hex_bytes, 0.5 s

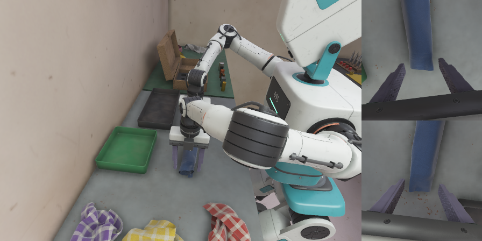R 76 581 734, 0 100 1, -99 0 11, 77. L 49 581 517, 1 100 0, 99 -1 -11, 77. Base. Camera 624, 2 58 81, 100 -4 0

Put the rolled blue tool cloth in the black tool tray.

8127D29588008008006578167FA956800800800667800800800
